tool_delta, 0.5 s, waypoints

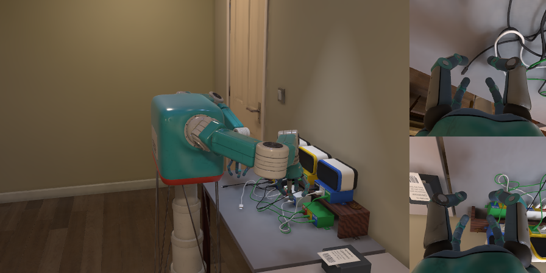R 325 601 1347, 15 99 6, 42 -12 90, 55, tips 0 -34 123, 34 0 123, 0 34 123, -34 0 123. L 164 742 1916, -7 100 0, 100 7 5, 49, tips 0 31 123, 31 0 123, 0 -31 123, -31 0 123. Base. Camera 816, 0 27 96, 100 1 0

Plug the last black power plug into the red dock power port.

R500500500t500499500i500500500m500500500r500500500 L489464512505499570499t500500499i500500500m500500500r499500500 B500500500
